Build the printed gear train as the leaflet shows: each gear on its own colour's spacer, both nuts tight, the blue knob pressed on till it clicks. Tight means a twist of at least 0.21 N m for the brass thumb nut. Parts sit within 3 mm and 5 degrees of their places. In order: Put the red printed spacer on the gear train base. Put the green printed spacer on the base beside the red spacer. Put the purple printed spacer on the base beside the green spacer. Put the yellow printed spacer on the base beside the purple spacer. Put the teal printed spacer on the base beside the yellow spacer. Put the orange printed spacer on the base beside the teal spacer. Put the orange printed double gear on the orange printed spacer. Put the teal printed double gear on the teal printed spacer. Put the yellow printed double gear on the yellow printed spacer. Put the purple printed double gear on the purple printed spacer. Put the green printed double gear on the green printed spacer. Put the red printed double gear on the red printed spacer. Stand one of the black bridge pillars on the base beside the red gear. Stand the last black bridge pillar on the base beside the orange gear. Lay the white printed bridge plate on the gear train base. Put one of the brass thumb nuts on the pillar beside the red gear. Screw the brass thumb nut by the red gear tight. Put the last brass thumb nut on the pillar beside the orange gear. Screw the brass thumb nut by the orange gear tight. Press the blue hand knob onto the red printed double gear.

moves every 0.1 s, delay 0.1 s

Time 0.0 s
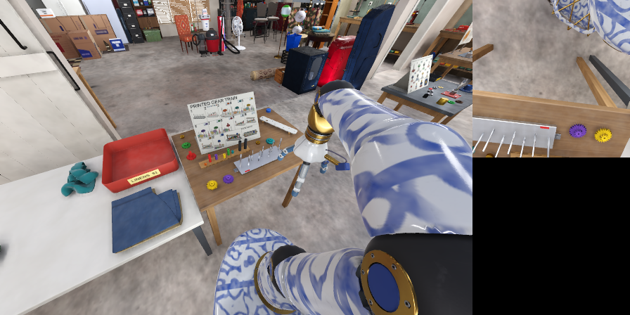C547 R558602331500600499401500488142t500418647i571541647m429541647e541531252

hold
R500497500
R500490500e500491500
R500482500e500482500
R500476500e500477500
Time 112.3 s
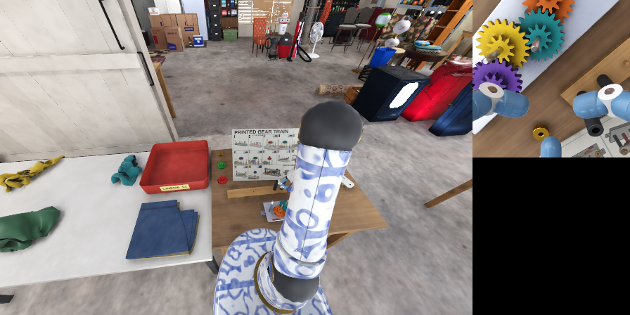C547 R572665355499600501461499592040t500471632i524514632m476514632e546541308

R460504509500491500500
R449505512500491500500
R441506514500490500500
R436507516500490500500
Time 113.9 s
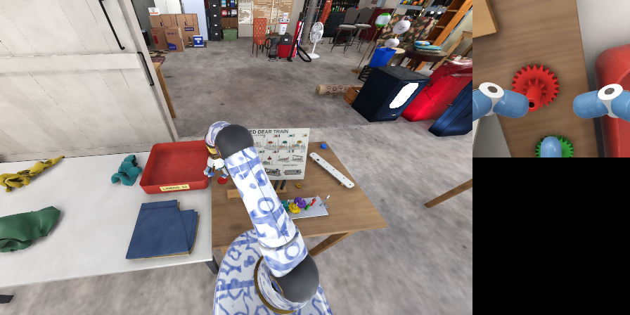C547 R480676388501600498418501557040t500471632i524514632m476514632e505565325

R502512559501490501500
R505514549501490501500
R507515534501491501500
R509513521502491500500
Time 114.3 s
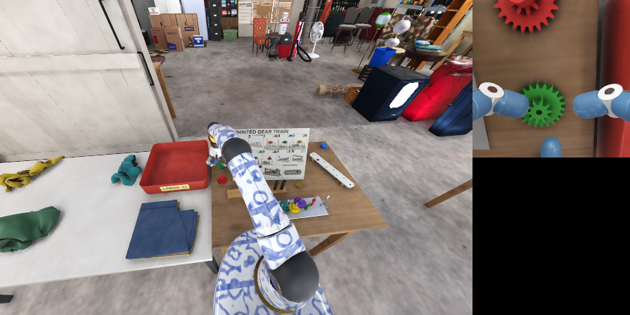C547 R480682410501600498411501545040t500471632i524514632m476514632e506587339

R507508510
R503502503501498501500
R501500501
hold
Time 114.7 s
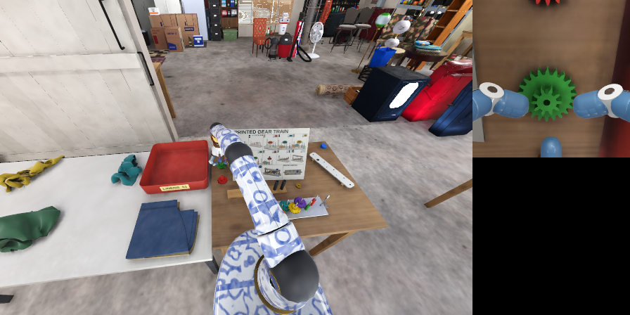C547 R482685414500600499408500539040t500471632i524514632m476514632e508595343

hold
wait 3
R501499500
hold
hold
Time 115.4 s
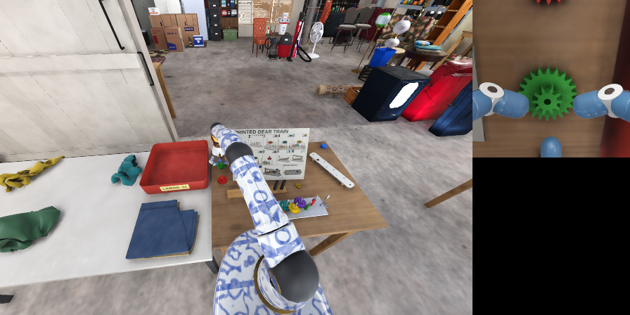C547 R482685414500600499408500539040t500471632i524514632m476514632e508595343

hold
R501508499
R502516499
R501517499
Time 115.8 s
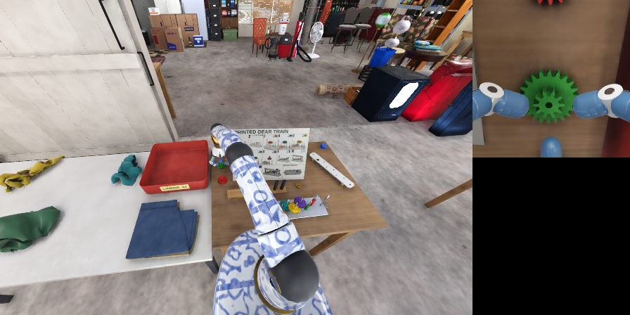C547 R482687414500600499408500539040t500471632i524514632m476514632e508595343

R500513499
R500506499
hold
hold
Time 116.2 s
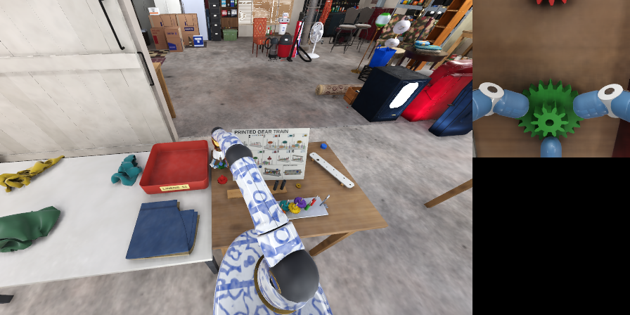C547 R482691414500600499408500539040t500471632i524514632m476514632e508598343

R500500500t500506500i496498500m504498500
hold
Rm504498500
Rt500503500i496498500m504498500
Rm504498500
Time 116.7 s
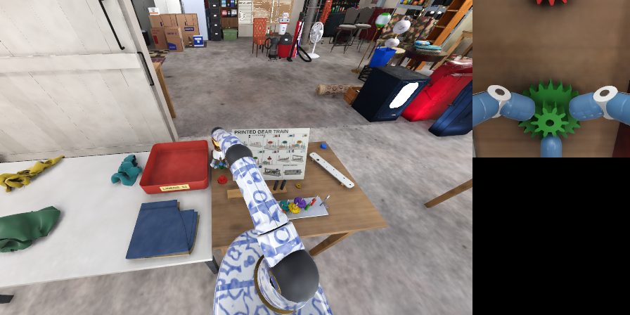C547 R482692414500600499408500539031t500477632i521512632m479512632e508598343

Rt500503500i496498500m504498500
Rt500503500i496498500m499500500
Rt500500499i498499499m502498498
Rt500503497i494496496m507496495
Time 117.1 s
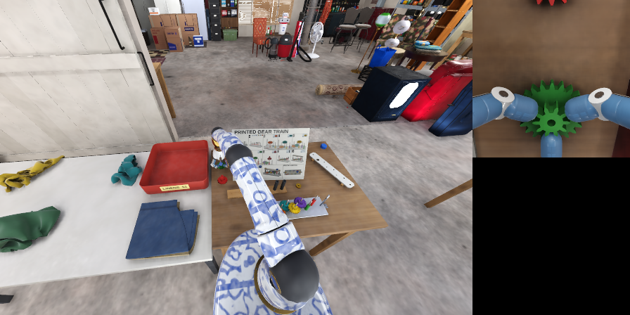C547 R482691414500600499408500539026t500479633i518511633m481511633e508598343

Rt500504497i494496495m509495495
Rm507496496
hold
hold
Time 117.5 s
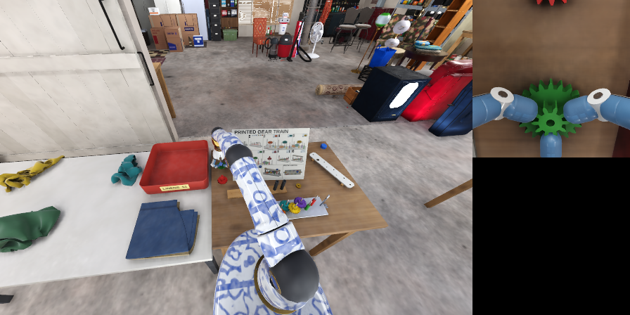C547 R482692414500600499408500539024t500479632i517510631m483510632e508598343

R500495500500501499500m507496496
R500490499i494496497
R498485496500501500500t500505497
R496482491500501500500
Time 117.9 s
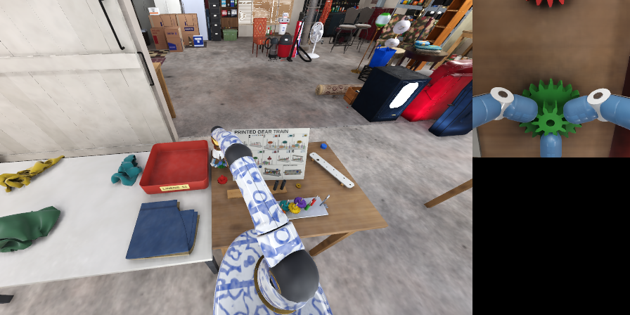C547 R482689413501600499408501540024t500479632i517510631m483510632e508597343

R495480483500501500500
R496479476500501500500i493495496m508495496
R498476470500501500500t500505497m509495495
R500475465499501500500t500506497i492495495m509495494
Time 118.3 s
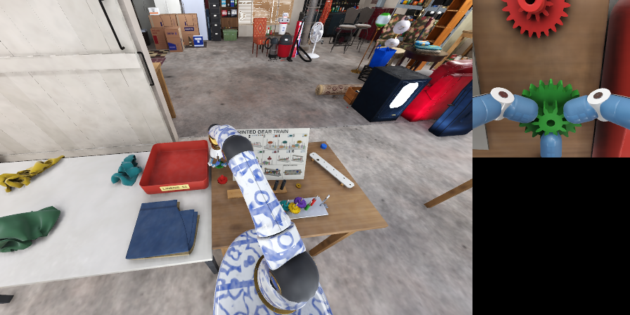C547 R481680405500600500409500542024t500479631i517510631m483510632e507584338

R502473458499502500500
R505471454e502453466
R515470451499501499500
R527473451
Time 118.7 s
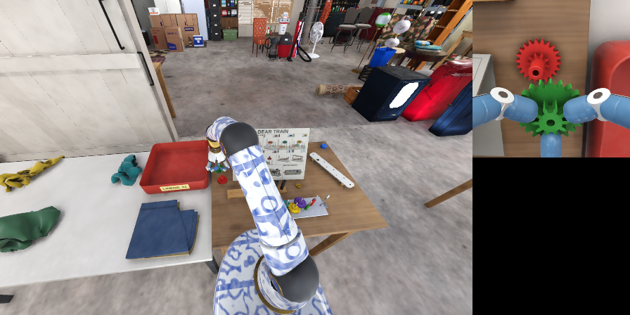C547 R482669388500600501410500543024t500479631i517510631m483510632e508564326

R542480457499501499500
R553488465
R560494473498502500500
R563498478
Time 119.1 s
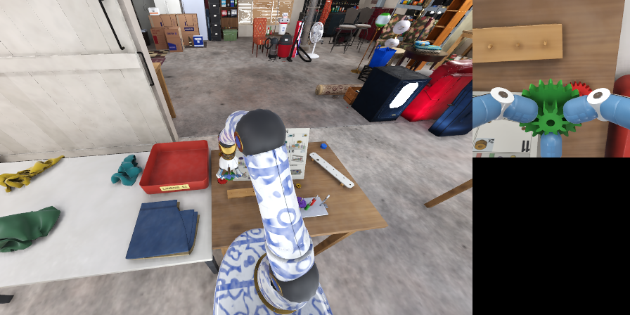C547 R501661370500600501410500544024t500479631i517510631m483510632e518547312

R565500480499501499500
R564500480499501499500
R564500480499501499500
R565500480499501499500
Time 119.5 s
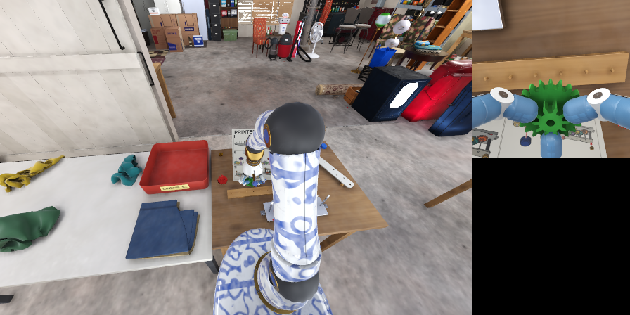C547 R528661361500600500411500546024t500479631i517510631m483510632e530540306

R565500480499502499500
R564500480
R564500480
R565499480500501499500i492495495m509494493
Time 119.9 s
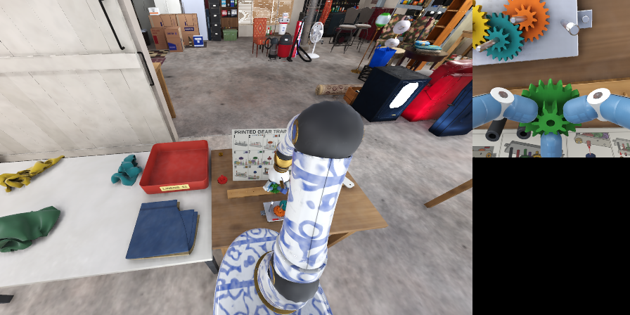C547 R555661353500600499412500548024t500479631i517510631m483510632e541537302

R565500479
R563500480499502499500e518502501
R556501483
R546503486500501498500
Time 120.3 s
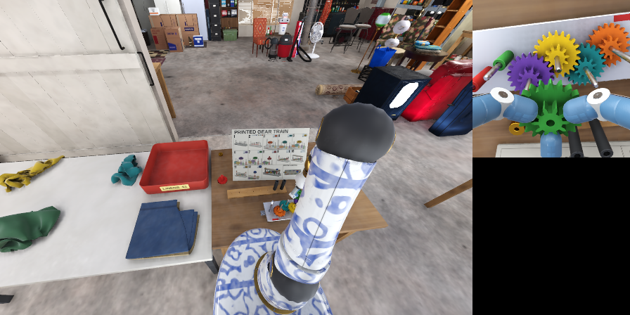C547 R581661344499600499413500550024t500479631i517510631m483510632e550537300

R534506489500501498500
R522506493500501499500
R511504497
hold
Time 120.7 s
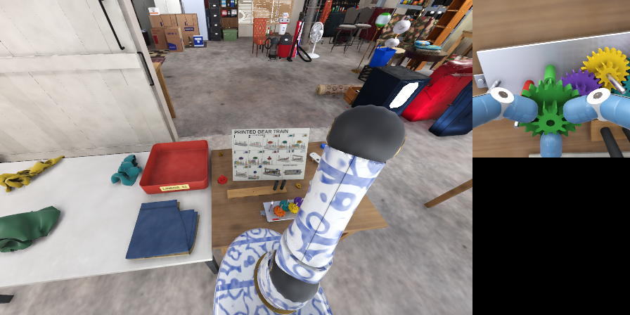C547 R594663340500600500414500551024t500479631i517510631m483510632e557539302

hold
hold
R499501500501501500500
R499503500502501501500
